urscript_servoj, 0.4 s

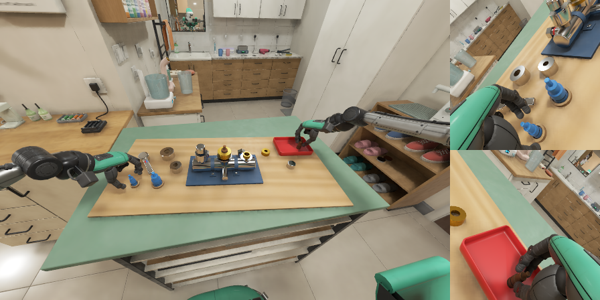R joints 106 74 -119 78 117 -33 -29, 573 -461 922, 10 3 -99, 95 31 10, 12, tips 15 32 124, 24 59 125, 6 59 125, -10 42 56, -22 41 51. L joints 63 73 -68 114 75 -42 5, 498 228 920, 8 -6 -100, -81 58 -9, 46, tips 15 -15 124, 23 -77 125, 6 -76 125, -10 -40 66, -22 -39 60. Torso joints 273. Base. Head -11 36. Camera 127 -17 1334, 73 -16 -67, -19 -98 2
servoj([1.8584, 1.2881, -2.0767, 1.3544, 2.0490, -0.5716, -0.5067]) # right
rq_move(223) # right
set_thumb([0.015, 0.032, 0.124]) # right
set_index([0.024, 0.059, 0.125]) # right
set_middle([0.006, 0.059, 0.125]) # right
set_ring([-0.010, 0.042, 0.056]) # right
set_little([-0.022, 0.041, 0.051]) # right
servoj([1.0923, 1.2823, -1.1920, 1.9810, 1.3027, -0.7355, 0.0830]) # left
rq_move(132) # left
set_thumb([0.015, -0.015, 0.124]) # left
set_index([0.023, -0.077, 0.125]) # left
set_middle([0.006, -0.076, 0.125]) # left
set_ring([-0.010, -0.040, 0.066]) # left
set_little([-0.022, -0.039, 0.060]) # left
set_torso([0.273])
set_base([0.000, 0.000, 0.0000])
set_head([-0.1966, 0.6353])

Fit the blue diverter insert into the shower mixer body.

servoj([1.9238, 1.3152, -2.0622, 1.3913, 1.9723, -0.6357, -0.4274]) # right
rq_move(101) # right
set_thumb([0.015, 0.007, 0.124]) # right
set_index([0.024, 0.085, 0.125]) # right
set_middle([0.007, 0.085, 0.125]) # right
set_ring([-0.010, 0.041, 0.062]) # right
set_little([-0.022, 0.039, 0.056]) # right
servoj([1.0889, 1.2854, -1.1934, 1.9828, 1.3003, -0.7303, 0.0835]) # left
rq_move(167) # left
set_thumb([0.015, -0.022, 0.124]) # left
set_index([0.023, -0.069, 0.125]) # left
set_middle([0.006, -0.068, 0.125]) # left
set_little([-0.021, -0.039, 0.059]) # left
